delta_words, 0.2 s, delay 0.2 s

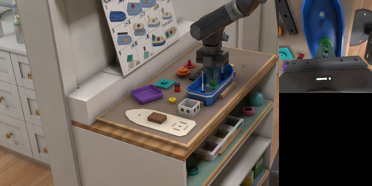R 211 797 1561, 0 100 0, 82 0 -57, 14. Base. Camera 857, -4 47 88, 100 8 0

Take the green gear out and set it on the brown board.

R up 35 near 1 close 14 B500500500
